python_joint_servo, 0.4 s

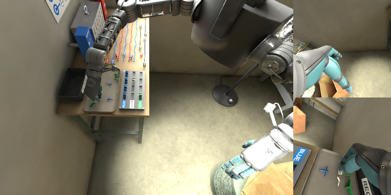R joints 77 42 -84 79 78 -49 7, 674 -187 36, -1 1 -100, 86 52 0, 0, tips 15 39 124, 17 52 126, 7 45 62, -10 43 56. L joints -11 70 33 133 69 -87 30, 424 394 187, 0 0 -100, -100 0 0, 96, tips 15 12 123, 21 -106 124, 4 -106 125, -13 -107 122. Torso joints 261. Camera 731 234 700, -35 -36 -87, -78 62 5
right.servo_j([1.349, 0.734, -1.462, 1.381, 1.353, -0.856, 0.130])
right.gripper.move(0.000)
right.move_thumb(0.015, 0.039, 0.124)
right.move_index(0.017, 0.052, 0.126)
right.move_middle(0.007, 0.045, 0.062)
right.move_ring(-0.010, 0.043, 0.056)
left.servo_j([-0.190, 1.218, 0.570, 2.314, 1.199, -1.517, 0.521])
left.gripper.move(0.096)
left.move_thumb(0.015, 0.012, 0.123)
left.move_index(0.021, -0.106, 0.124)
left.move_middle(0.004, -0.106, 0.125)
left.move_ring(-0.013, -0.107, 0.122)
torso.move(0.261)

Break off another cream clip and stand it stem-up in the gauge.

right.servo_j([1.293, 0.707, -1.366, 1.228, 1.627, -0.906, -0.062])
right.move_thumb(0.016, 0.048, 0.121)
right.move_index(0.019, 0.041, 0.122)
right.move_middle(0.007, 0.045, 0.063)
right.move_ring(-0.010, 0.042, 0.056)
